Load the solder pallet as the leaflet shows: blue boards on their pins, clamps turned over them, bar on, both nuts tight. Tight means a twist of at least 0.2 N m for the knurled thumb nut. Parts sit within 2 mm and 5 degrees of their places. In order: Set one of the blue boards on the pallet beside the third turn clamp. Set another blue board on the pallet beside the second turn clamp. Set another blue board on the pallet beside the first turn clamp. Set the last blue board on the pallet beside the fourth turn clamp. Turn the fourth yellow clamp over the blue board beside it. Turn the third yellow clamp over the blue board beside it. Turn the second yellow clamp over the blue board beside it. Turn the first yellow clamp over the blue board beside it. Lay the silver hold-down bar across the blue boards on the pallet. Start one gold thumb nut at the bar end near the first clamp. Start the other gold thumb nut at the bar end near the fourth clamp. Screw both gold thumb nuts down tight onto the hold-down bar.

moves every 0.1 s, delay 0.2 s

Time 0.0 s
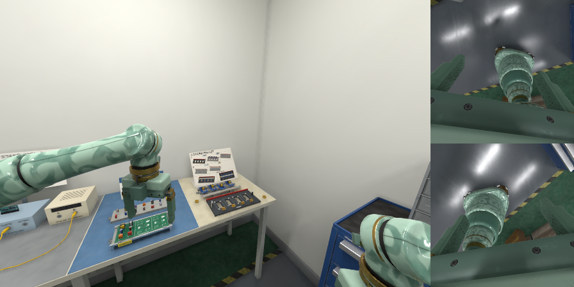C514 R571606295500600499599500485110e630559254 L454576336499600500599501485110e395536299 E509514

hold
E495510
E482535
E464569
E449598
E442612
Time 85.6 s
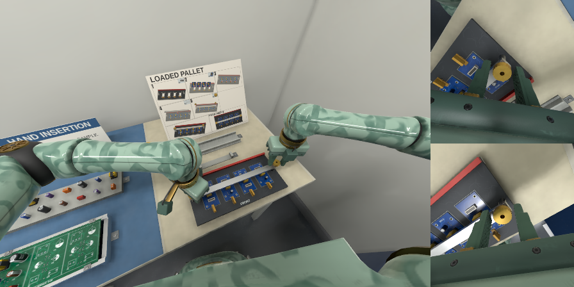C550 R557617323500600500600500499036e620552289 L481617293500600501420500560036e410560289 E490550

R500500500500440499500 L500499500500440500500
R500499500500440500500 L500499500500439499500e500490502
R500499499500440500500 L500500499500439499500
R500500499500440499500 L500500499500440500500
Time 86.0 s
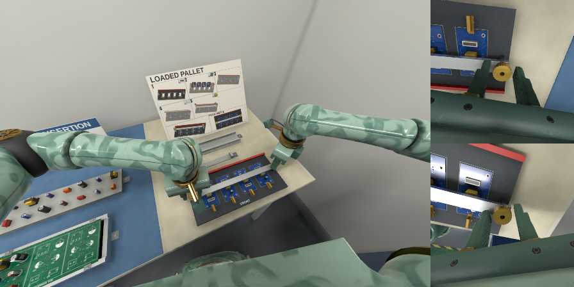C550 R556617323500600500555500584036e620554288 L481617293500600500406500465036e410554290 E490550

R500500500500439499500 L500499499500440500500
R500500500500440500500 L500499500500440500500
R500499499500440500500 L500499500500440500500e502489502
R500499499500440500500 L500499499500440500500
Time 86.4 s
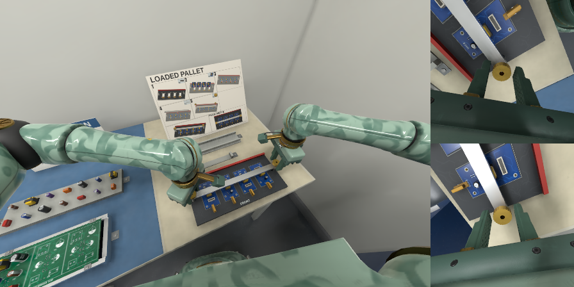C550 R557618323500600500469500595036e620555288 L481617292500600500469500405036e410549292 E490550

R500499500500440500500 L500499499500440499500
R500500500500440500500 L500500499500440499500
R500500500500440500500 L500500500500440499500
R500500499500440500500 L500499500500440500500e503490502
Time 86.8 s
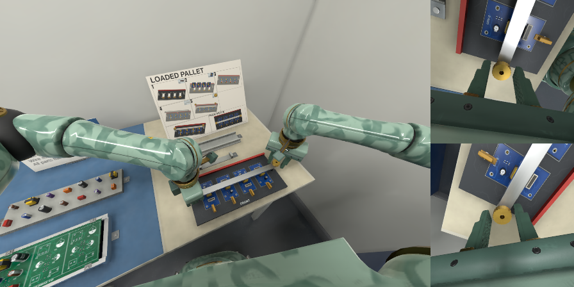C550 R556618323500600499407500536036e620557288 L481617292500600500554500416036e411544293 E490550

R500499499501440500500 L500499499500440500500
R500499500501440500500 L500499500500440499500
R501499500500441499500 L500500500500442499500
R500500500500459499500 L500500500500460500500
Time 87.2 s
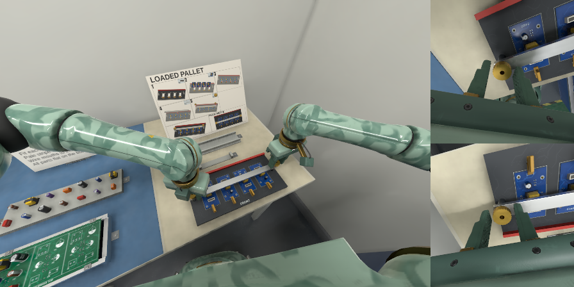C550 R556617323500600500413500450036e620559287 L481617292500600500599500489036e413539293 E490550

R500500499500483500500 L500499499500483500500
hold
hold
R500499500500501500484 L500500500500501500484
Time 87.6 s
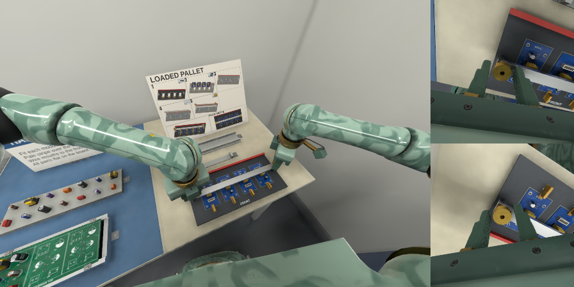C550 R556617323500600500456500410036e619560287 L481617292500600500589500546036e414535294 E490550

hold
hold
hold
R500500500500502500493 L500500499500501500500
